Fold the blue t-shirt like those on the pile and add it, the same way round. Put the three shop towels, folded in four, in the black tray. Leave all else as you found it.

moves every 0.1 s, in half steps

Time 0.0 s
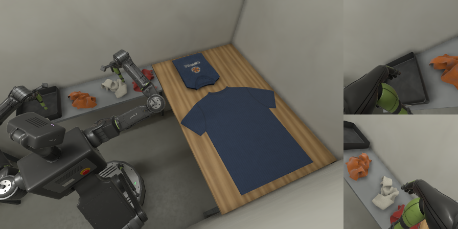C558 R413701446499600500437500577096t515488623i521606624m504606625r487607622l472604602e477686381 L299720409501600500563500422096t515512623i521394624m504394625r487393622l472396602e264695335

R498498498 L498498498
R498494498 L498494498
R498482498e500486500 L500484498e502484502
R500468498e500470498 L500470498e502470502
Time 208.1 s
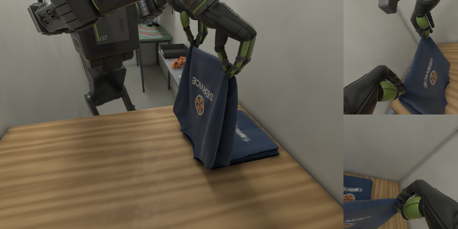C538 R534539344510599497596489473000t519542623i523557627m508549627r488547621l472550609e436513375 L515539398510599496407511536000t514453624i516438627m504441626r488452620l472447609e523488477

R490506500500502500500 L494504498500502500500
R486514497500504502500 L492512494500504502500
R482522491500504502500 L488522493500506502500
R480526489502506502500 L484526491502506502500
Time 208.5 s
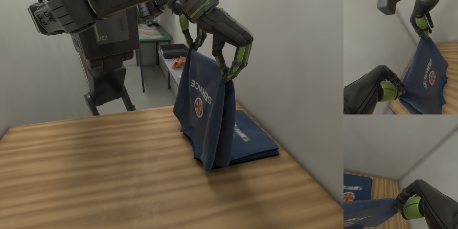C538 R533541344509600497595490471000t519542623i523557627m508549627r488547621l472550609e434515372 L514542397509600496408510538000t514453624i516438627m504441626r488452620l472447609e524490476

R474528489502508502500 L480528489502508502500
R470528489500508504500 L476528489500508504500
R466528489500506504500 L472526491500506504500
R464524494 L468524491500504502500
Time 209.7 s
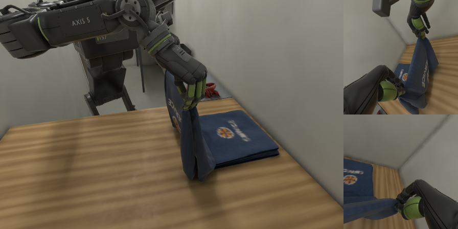C538 R510559337507600497593493465000t519542623i523557627m508549627r488547621l472550609e409526354 L493559391506600497410507544000t514453624i516438627m504441626r488452620l472447609e517494459

R462522494 L466524495
R462522494 L464524496
R464522494 L464524494
R466524495 L464524494
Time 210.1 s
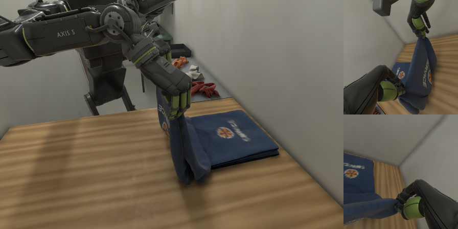C538 R502564335507600497593493465000t519542623i523557627m508549627r488547621l472550609e400529351 L485564389506600497410507544000t514453624i516438627m504441626r488452620l472447609e513497452

R466524495 L466526495
R466526495 L466526495
R466526495 L468526495
R466526495 L468526495
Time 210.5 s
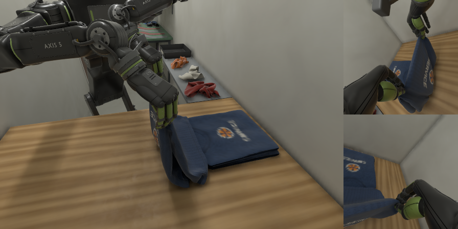C538 R495570333507600498593493465000t519542623i523557627m508549627r488547621l472550609e393533349 L478571387506600497410507544000t514453624i516438627m504441626r488452620l472447609e509501446

R466526495 L468526495
R468526495 L468528495
R472526495 L470526495e487542477
R474524495e478506497 L474524497500502500500e491552478
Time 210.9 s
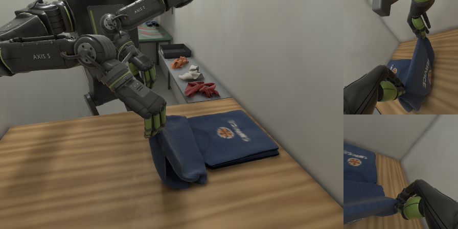C538 R488577331507600498593493465000t519542623i523557627m508549627r488547621l472550609e386536348 L471577385506600497410507544000t514453624i516438627m504441626r488452620l472447609e505506440

R480518499 L480518499e495546484
R486508499 L486512501e496532488
R492506502 L492506502
hold
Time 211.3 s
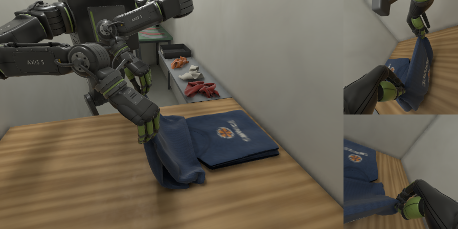C538 R485580331507600498593493465000t519542623i523557627m508549627r488547621l472550609e382537348 L467580384506600497411507545000t514453624i516438627m504441626r488452620l472447609e504513437

hold
hold
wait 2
R500502502 L500504502
R500518502e504520500 L500518502e498522498
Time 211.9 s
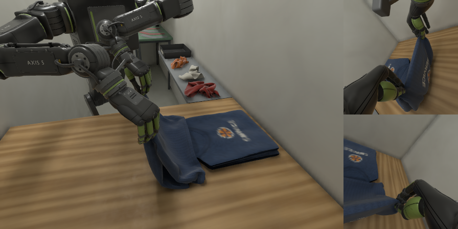C538 R485581331507600498593493465000t519542623i523557627m508549627r488547621l472550609e382537348 L467581384506600497411507545000t514453624i516438627m504441626r488452620l472447609e504514437

R500534504e504540500 L498534504e498540498
R498544504e502550500 L498544506e498548498
R500538502e502544500 L500540504e500544498
R500528502e504534500 L500530502e500536500
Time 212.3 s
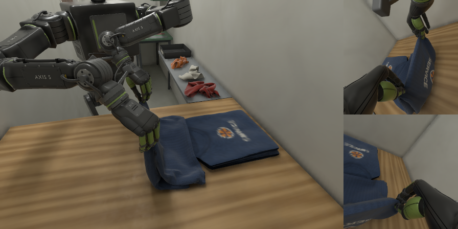C538 R484590331507600498593493465000t519542623i523557627m508549627r488547621l472550609e382546348 L467590385506600497411507545000t514453624i516438627m504441626r488452620l472447609e504522437

R500512504e502520500 L500514502
R500500504 L500502504
R500496502
hold
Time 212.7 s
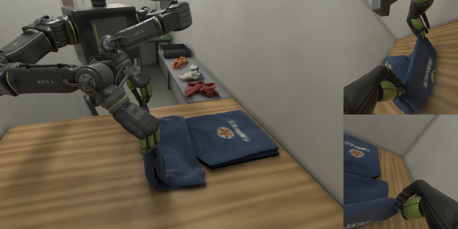C538 R484591331507600498593493465000t519542623i523557627m508549627r488547621l472550609e382548348 L467591384506600497411507545000t514453624i516438627m504441626r488452620l472447609e504525437

hold
hold
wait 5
R502496504 L502498504500498500500
R510496506 L508498506 B499499498
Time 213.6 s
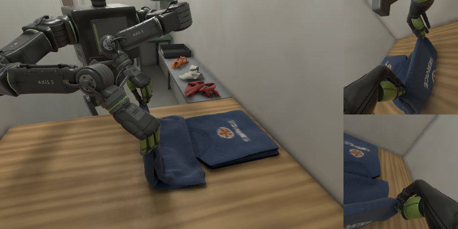C538 R485591331507600498593493465000t519542623i523557627m508549627r488547621l472550609e382548348 L467592385506600497410507544000t514453624i516438627m504441626r488452620l472447609e504525437

R518496507500498500500 L514498507500498500500 B497498494
R526498509500496500500 L518498507500496500500 B496498491
R533496513500494500500 L524496509500494500500 B495497489
R543496516500494500500 L533498513500494500500 B494496486
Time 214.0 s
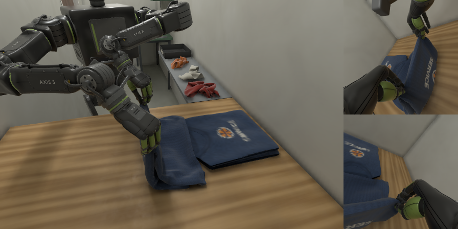C538 R485591331506600498594493466000t519542623i523557627m508549627r488547621l472550609e383548350 L468591385506600497410507544000t514453624i516438627m504441626r488452620l472447609e504525437

R551498516498494500500 L539498514500494500500 B492495484
R555498518498494500500 L541498514500492500500 B491494482
R561496521500492500500 L545498516500492500500 B491494480
R565496521500490498500 L547498516500492500500 B491494478
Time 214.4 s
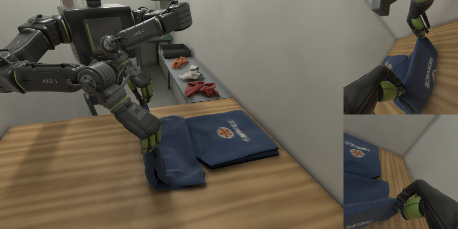C538 R485591331506600498594493466000t519542623i523557627m508549627r488547621l472550609e384549354 L468591385506600497410507544000t514453624i516438627m504441626r488452620l472447609e504525438

R569498521500490498500e569496517 L551498516500490500500e529494527 B490494477
R569498523500492500500 L553498518500490498500e529492527 B489493477
R569496523498492500500 L551496518500490498500e529496527 B489493477
R567496523498490498500 L551496516500490500500e531498529 B490493478
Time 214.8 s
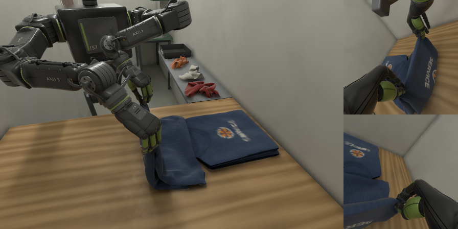C538 R485592331506600498594493466000t519542623i523557627m508549627r488547621l472550609e386548361 L468591385507600497410507544000t514453624i516438627m504441626r488452620l472447609e503524439

R565498521500490498500 L549498516500490500500 B490494478
R563498519500492500500 L547498516500492500500 B490494479
R559498520500492500500 L543498514500492500500 B491495481
R553496520498492500500 L539498512500492500500 B492495483
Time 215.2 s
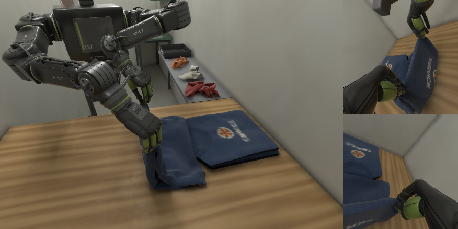C538 R486591332507600498594493466000t519542623i523557627m508549627r488547621l472550609e390547370 L468591385506600497410507543000t514453624i516438627m504441626r488452620l472447609e502524440

R545498516498494500500 L534498511500494500500 B493495484
R537498512498496498500 L528498511500496500500 B494496487
R526496509500496498500 L520498507500496500500 B496497490
R520496509 L514498505 B497498493
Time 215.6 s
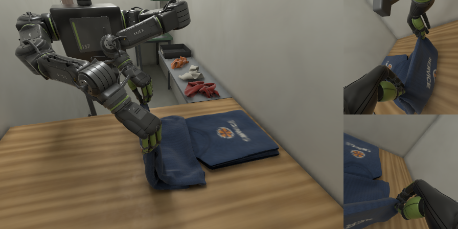C538 R486591332507600498594493466000t519542623i523557627m508549627r488547621l472550609e394546378 L468591385506600497410507544000t514453624i516438627m504441626r488452620l472447609e502524441

R512498505 L508498504500498500500 B498499495
L502498504
hold
hold
hold
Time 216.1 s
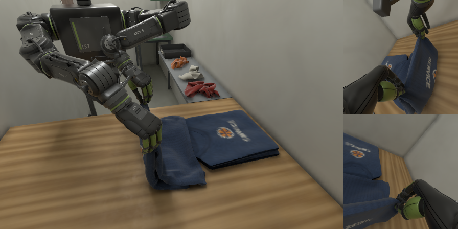C538 R486592331507600498594493466000t519542623i523557627m508549627r488547621l472550609e395546380 L468592385506600497410507544000t514453624i516438627m504441626r488452620l472447609e502524441

hold
hold
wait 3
R490500500 L492502500
R480504499 L484506497
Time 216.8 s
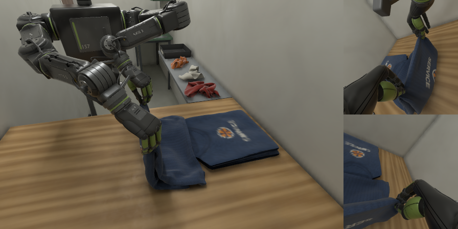C538 R485592331507600498594493465000t519542623i523557627m508549627r488547621l472550609e395546379 L467592385506600497410507544000t514453624i516438627m504441626r488452620l472447609e502524440

R472510497500502498500 L474512495500502498500
R466514495500504498500 L468514493500504498500
R462518494e457512480 L464518494498504498500
R460520494498502500500 L462520494
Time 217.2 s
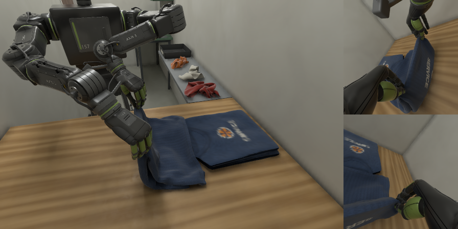C538 R478596329508600497593492464000t519542623i523557627m508549627r488547621l472550609e385549374 L460596383507600496411508546000t514453624i516438627m504441626r488452620l472447609e497527436

R460520494498504498500 L462522494500502498500
R460522494 L462522492500504498500
R460522492500502498500 L462522492
R462522492500504500500 L462522494498504500500e469512477
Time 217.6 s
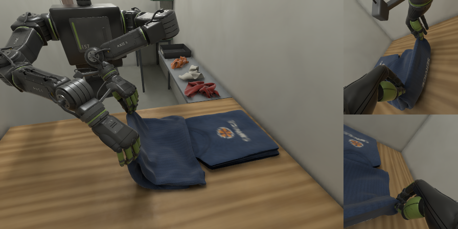C538 R470601327509600496592490462000t519542623i523557627m508549627r488547621l472550609e375553370 L452601381508600496412509547000t514453624i516438627m504441626r488452620l472447609e491531430

R462522494500504500500 L464522494498504500500
R462522496 L464522494498504498500
R462522494500502498500 L464524496500504498500
R464524494500504498500 L464524494
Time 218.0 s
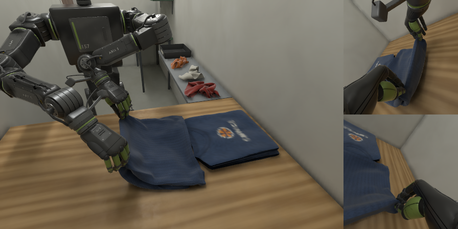C538 R462607325510599496591490459000t519542623i523557627m508549627r488547621l472550609e367556369 L444607380509599495414510550000t514453624i516438627m504441626r488452620l472447609e484534425

R464524494 L464524494498502500500
R464524494 L464524494
R464524494 L466524493
R466524493 L466526495e472546489
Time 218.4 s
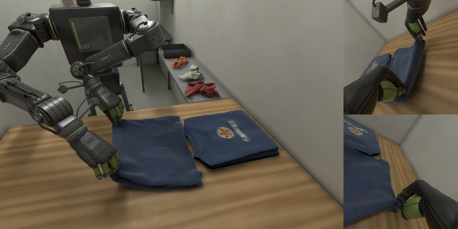C538 R455612324510599496590489459000t519542623i523557627m508549627r488547621l472550609e360559368 L438612378509599495414511550000t514453624i516438627m504441626r488452620l472447609e477539422

R466526495e476508499 L466526495e476558493
R466526495 L466526495e478558497
R466524493 L466526495e472554497
R466526495 L468528495e472550499
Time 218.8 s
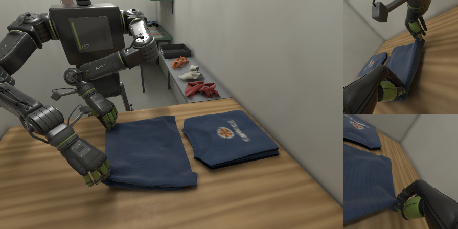C538 R446619322510599496590489459000t519542623i523557627m508549627r488547621l472550609e354561368 L429619376509599495414510550000t514453624i516438627m504441626r488452620l472447609e471551421

R466528495 L466528495e470552501
R468526495 L468528495e468552503
R472524497 L470526497e470548505
R474522497 L474524497e474542507
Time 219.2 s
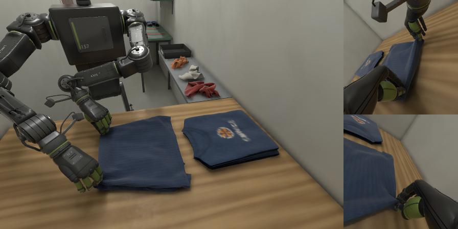C538 R440625320510599496590489459000t519542623i523557627m508549627r488547621l472550609e349564369 L422625374509599495414510550000t514453624i516438627m504441626r488452620l472447609e465562421

R478518499 L480518499e478536507
R484512501 L484512499e480524505
R492504500 L490506500500502500500e488512502
hold
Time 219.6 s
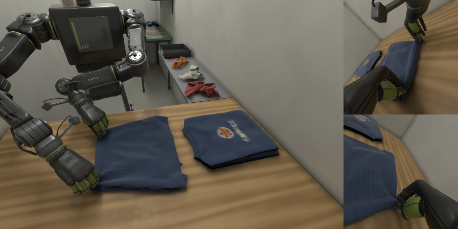C538 R437627319510599496590489459000t519542623i523557627m508549627r488547621l472550609e347566369 L419628374509599495415511551000t514453624i516438627m504441626r488452620l472447609e461567422

hold
R502498504
hold
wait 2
R498504502 L498506502
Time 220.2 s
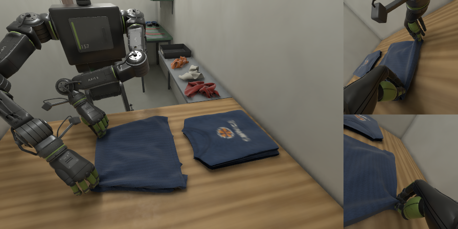C538 R437628320510599496590489459000t519542623i523557627m508549627r488547621l472550609e347566369 L419628374509599495415510551000t514453624i516438627m504441626r488452620l472447609e461568422

R494512502 L496512502e490518504
R496510502 L496510502
hold
hold
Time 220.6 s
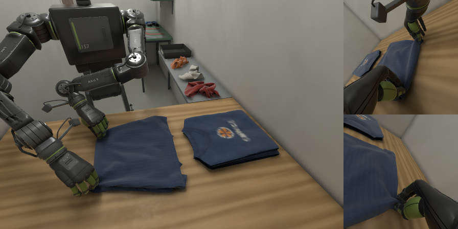C538 R436629319510599496590489459000t519542623i523557627m508549627r488547621l472550609e347567370 L419630374509599495415510551000t514453624i516438627m504441626r488452620l472447609e460570423

hold
hold
Ri497478490 Lt505468482i504524491
Rt499520490i497486493m497495495r499505501l499505501 Lt504479489i504518493m501506496r500495501l499496501
Rt497499499i499502499m497508499r500511501l499512501 Lt500503498i502503497m500496498r500488502l499491501
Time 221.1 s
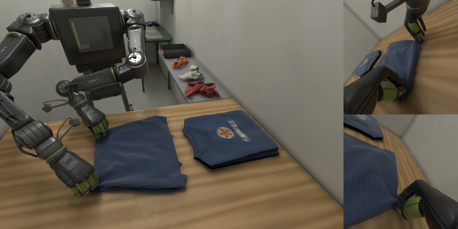C538 R436629320510599496590489459000t519543623i520558627m506549626r487548621l472551610e347567370 L419630374509599495415510551000t517453624i523439627m504442626r488451620l472446609e460570423

Rt496484501i501508499m498518501r499520501l500518500 Lt498519501i498492499m500490500r500484502l500484500
Rt496480502i500511499m499518501r500517500 Lt499524501i499491499m500490500r500488501l501489500
Rt497481501i500511499m499513499l501506499 Lt499520501i500491500m500492501r500490500l501493499
Rt499493501i500505500m500505499l501505499 Lt500508500i500497500m500497500r500493500l500495500
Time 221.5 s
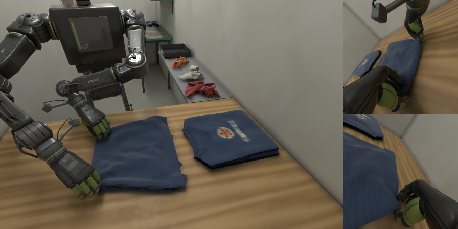C538 R436630319510599496590490459032t514523624i521570625m504569625r487569622l472568609e347567370 L419630374509599495415510551032t515476625i521430625m504430625r488433621l472431609e460570423

Rt500499500 Lt500501500l500496500
Rt501502500i500499500 Li500501500
R500496502
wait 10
L500498502
hold
hold
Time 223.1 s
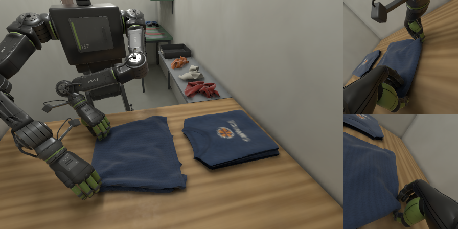C538 R436630319510599496590490459031t515524624i521569625m504570626r487569622l472572609e347567370 L419630373509599495415510551031t515476625i521430625m504430625r488430622l472428609e460570423

R498486502 L496486500e496506502
R494470502 L492472500e492510502
R492450500 L492454500
R492440500 L492440500
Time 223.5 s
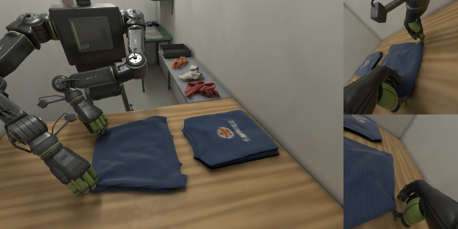C538 R435623319510599496590489459031t515524624i521569625m504570626r487569622l472572609e344564369 L417623373509599495415510551031t515476625i521430625m504430625r488430622l472428609e459570423

R496432502 L496432502
R500432504 L500434504e505454484
R506430506 L506434504e509434480
R508434506 L508434504e509428482
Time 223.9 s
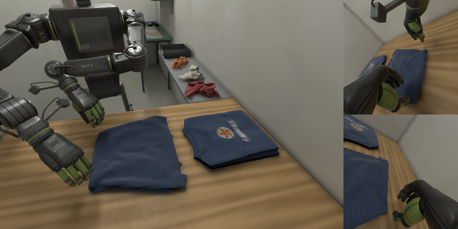C538 R435608319510599496590489459031t515524624i521569625m504570626r487569622l472572609e342558367 L417609373509599495415511551031t515476625i521430625m504430625r488430622l472428609e461561420

R510448506 L510446504e512444490
R508462506 L508462506e508460494
R506480506 Le506478498
L502492502
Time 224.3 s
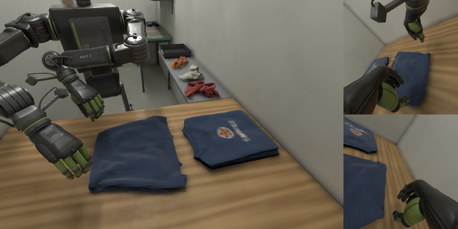C538 R436602319510599496590490459031t515524624i521569625m504570626r487569622l472572609e342555367 L418602374509599495415510551031t515476625i521430625m504430625r488430622l472428609e463551418

R500498502
hold
hold
hold
B500504496
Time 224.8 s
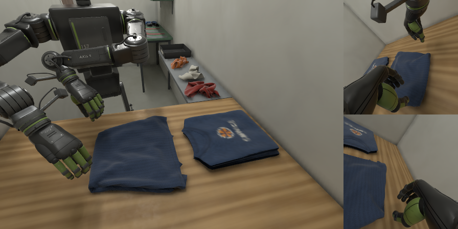C538 R436602319510599496590490459031t515524624i521569625m504570626r487569622l472572609e342555367 L418602373509599495415510551031t515476625i521430625m504430625r488430622l472428609e463551418

B502514484
B505529467
L508498506 B508543452
B510552442
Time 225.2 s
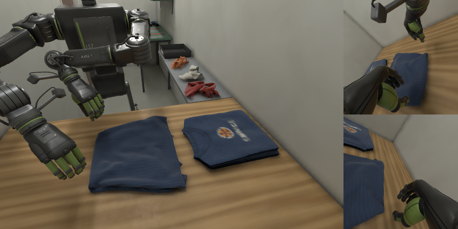C538 R432602319509599495586489451031t515524624i521569625m504570626r487569622l472572609e344555375 L419602375509599494420511558031t515476625i521430625m504430625r488430622l472428609e469551416

B511556438
B510555439
B509548445
B507538457
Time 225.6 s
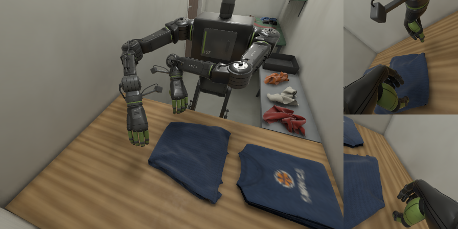C543 R478637359502599490524490403031t515524624i521569625m504570626r487569622l472572609e456590462 L509637406501599490487510599031t515476625i521430625m504430625r488430622l472428609e571586400

B505524472
B502510489
hold
hold
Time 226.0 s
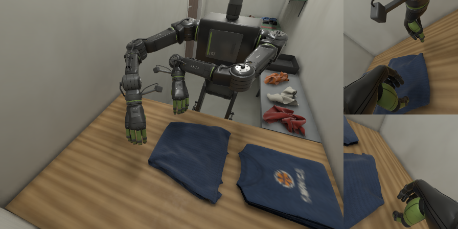C543 R476637360502599490519490402031t515524624i521569625m504570626r487569622l472572609e460590464 L510637406501599490492510599031t515476625i521430625m504430625r488430622l472428609e572586397

hold
hold
hold
hold
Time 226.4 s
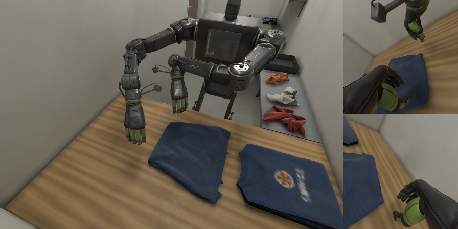C543 R476637361502599490519489402031t515524624i521569625m504570626r487569622l472572609e460590464 L510637407501599490492510599031t515476625i521430625m504430625r488430622l472428609e572586397

hold
hold
R502498503 L501500502
R506508501e502512496 L503510500e500512500
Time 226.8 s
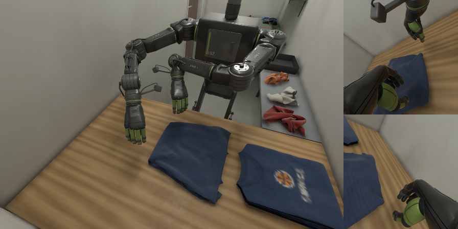C543 R476637361502599490519490402031t515524624i521569625m504570626r487569622l472572609e460590464 L509637406501599490492510599031t515476625i521430625m504430625r488430622l472428609e572586397

R504526499e502530496 L504526499e500528500
R503542500e503544498 L506540501e500542500
R501544502e502546499 L503544500e498544501
R501540502e502544499 L501540502e498544501
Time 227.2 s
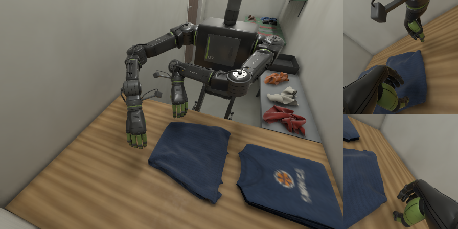C543 R476645361502599490519490402031t515524624i521569625m504570626r487569622l472572609e460597464 L510645406501599490492510599031t515476625i521430625m504430625r488430622l472428609e572594397

R501530502e500538497 L501530502e498536501
R503512500 L504514502e500520500
L503500500
hold
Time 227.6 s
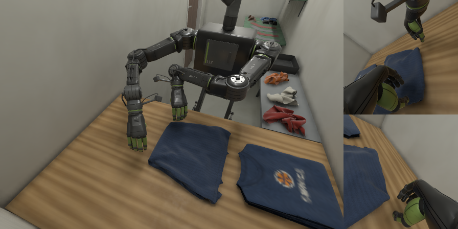C543 R476649360502599490519489402031t515524624i521569625m504570626r487569622l472572609e460602464 L510649406501599490492510599031t515476625i521430625m504430625r488430622l472428609e572599397

hold
hold
R501496504 L517496492501502502500
R499492506503502500500 L532492482503506500500
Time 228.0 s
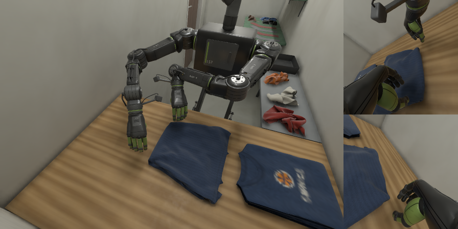C543 R476650361502599490519490402031t515524624i521569625m504570626r487569622l472572609e460602464 L511649406501599490492510599031t515476625i521430625m504430625r488430622l472428609e573599395

R499486506504504502500 L548490470504508499500
R501486507507504502500 L556488461506510501500e556472455
R500484510507504502500 L561486451506510501500e571450448
R503484513506504501500 L563484447507512499500e577438452
